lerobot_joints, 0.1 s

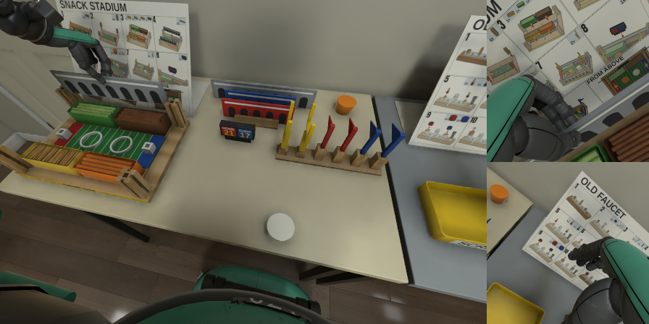R joints 110 104 -74 123 -89 79 -161, 402 -412 285, 0 0 -100, 100 2 0, 96, tips 15 -12 123, 21 106 124, 4 106 125, -13 107 122, -28 104 102. L joints 76 84 -62 86 90 -63 -1, 526 503 157, -8 -4 -100, -100 4 8, 1, tips 15 -39 125, 21 -56 124, 4 -55 122, -10 -40 66, -21 -39 59. Torso joints 224. Base. Head 13 48. Camera 139 18 461, 54 15 -83, 22 -97 -3
{"right_j1.pos": 110.2, "right_j2.pos": 103.7, "right_j3.pos": -74.3, "right_j4.pos": 122.7, "right_j5.pos": -89.2, "right_j6.pos": 79.0, "right_j7.pos": -161.0, "right_grip.pos": 100, "right_thumb_x.pos": 15.0, "right_thumb_y.pos": -12.1, "right_thumb_z.pos": 123.1, "right_index_x.pos": 21.1, "right_index_y.pos": 105.6, "right_index_z.pos": 124.2, "right_middle_x.pos": 4.0, "right_middle_y.pos": 106.3, "right_middle_z.pos": 125.3, "right_ring_x.pos": -12.5, "right_ring_y.pos": 106.7, "right_ring_z.pos": 121.6, "right_little_x.pos": -28.1, "right_little_y.pos": 104.4, "right_little_z.pos": 102.2, "left_j1.pos": 75.5, "left_j2.pos": 83.9, "left_j3.pos": -61.8, "left_j4.pos": 86.1, "left_j5.pos": 90.0, "left_j6.pos": -62.5, "left_j7.pos": -0.8, "left_grip.pos": 1, "left_thumb_x.pos": 15.4, "left_thumb_y.pos": -39.2, "left_thumb_z.pos": 124.7, "left_index_x.pos": 21.4, "left_index_y.pos": -55.6, "left_index_z.pos": 123.7, "left_middle_x.pos": 4.4, "left_middle_y.pos": -54.9, "left_middle_z.pos": 122.0, "left_ring_x.pos": -10.4, "left_ring_y.pos": -40.3, "left_ring_z.pos": 65.7, "left_little_x.pos": -21.2, "left_little_y.pos": -39.5, "left_little_z.pos": 59.4, "t1.pos": 223.7, "forward.pos": 0.0, "left.pos": 0.0, "turn_left.pos": 0.0, "pan.pos": 12.9, "tilt.pos": 47.9}

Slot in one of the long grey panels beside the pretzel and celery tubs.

{"right_j1.pos": 110.2, "right_j2.pos": 103.7, "right_j3.pos": -74.3, "right_j4.pos": 122.7, "right_j5.pos": -89.3, "right_j6.pos": 79.0, "right_j7.pos": -161.0, "right_grip.pos": 100, "right_thumb_x.pos": 14.9, "right_thumb_y.pos": -12.0, "right_thumb_z.pos": 123.1, "right_index_x.pos": 21.1, "right_index_y.pos": 105.6, "right_index_z.pos": 124.3, "right_middle_x.pos": 3.9, "right_middle_y.pos": 106.3, "right_middle_z.pos": 125.3, "right_ring_x.pos": -12.6, "right_ring_y.pos": 106.7, "right_ring_z.pos": 121.6, "right_little_x.pos": -28.2, "right_little_y.pos": 104.3, "right_little_z.pos": 102.2, "left_j1.pos": 73.1, "left_j2.pos": 84.3, "left_j3.pos": -62.9, "left_j4.pos": 86.3, "left_j5.pos": 90.5, "left_j6.pos": -59.0, "left_j7.pos": -1.0, "left_grip.pos": 0, "left_thumb_x.pos": 15.6, "left_thumb_y.pos": -52.8, "left_thumb_z.pos": 119.7, "left_index_x.pos": 21.4, "left_index_y.pos": -49.6, "left_index_z.pos": 121.4, "left_middle_x.pos": 4.1, "left_middle_y.pos": -49.8, "left_middle_z.pos": 119.2, "left_ring_x.pos": -10.5, "left_ring_y.pos": -40.4, "left_ring_z.pos": 65.8, "left_little_x.pos": -20.8, "left_little_y.pos": -39.5, "left_little_z.pos": 59.3, "t1.pos": 223.7, "forward.pos": 0.0, "left.pos": 0.0, "turn_left.pos": 0.0, "pan.pos": 12.9, "tilt.pos": 47.9}
